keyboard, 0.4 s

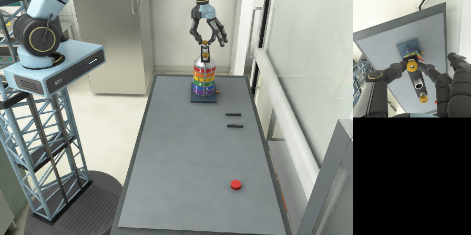R 134 527 1424, 10 99 -6, 91 -11 -39, 21, tips 0 -24 175, 30 94 176, 0 21 178, -30 95 176. Base. Camera 787, -1 57 82, 100 1 0

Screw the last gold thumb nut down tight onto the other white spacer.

> r1 z2 thumb 0 -23 9 middle 0 37 18 ring 0 2 0
